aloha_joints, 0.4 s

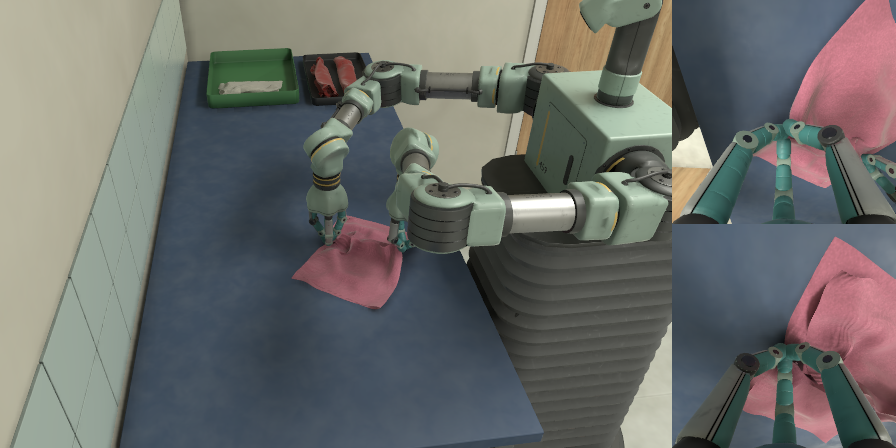R joints 86 27 -95 87 -124 100 62, 544 -134 17, 0 0 -100, -85 53 0, 0, tips 0 -3 148, 5 5 145, -6 5 148. L joints 94 7 -99 110 -119 97 107, 384 -42 53, 0 0 -100, 83 56 0, 3, tips 0 7 145, -2 -3 144, -16 -10 144. Torso joints 341. Base. Camera 660 934 874, -10 -79 -61, -99 13 0
[1.640, 0.129, -1.728, 1.917, -2.078, 1.689, 1.867, 0.02, 0.000, 0.007, 0.145, -0.002, -0.003, 0.144, -0.016, -0.010, 0.144, 1.504, 0.478, -1.654, 1.526, -2.167, 1.749, 1.076, 0.00, 0.000, -0.003, 0.148, 0.005, 0.005, 0.145, -0.006, 0.005, 0.148, 0.341, 0.000, 0.000, 0.000]

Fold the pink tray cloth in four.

[1.640, 0.129, -1.728, 1.918, -2.078, 1.689, 1.867, 0.05, 0.000, -0.010, 0.135, -0.020, 0.011, 0.128, 0.001, 0.000, 0.134, 1.531, 0.482, -1.650, 1.545, -2.156, 1.773, 1.077, 0.17, 0.000, 0.020, 0.133, -0.016, -0.009, 0.128, 0.020, -0.011, 0.127, 0.341, 0.000, 0.000, 0.000]
